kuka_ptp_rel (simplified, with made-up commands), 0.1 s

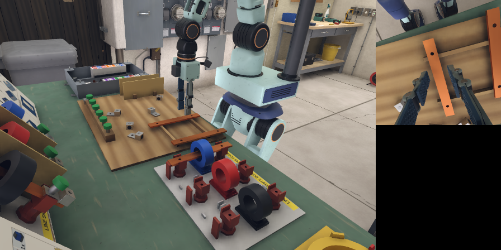R joints -1 15 -4 142 3 23 -2, 321 -9 78, 0 0 -100, 5 100 0, 42. Torso joints 412. Base. Camera 816 727 491, -50 -72 -48, -83 55 5

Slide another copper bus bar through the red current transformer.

PTP_REL {A1 0.11, A2 0.02, A3 -0.04, A4 -0.04, A5 0.00, A6 0.02, A7 -0.15}
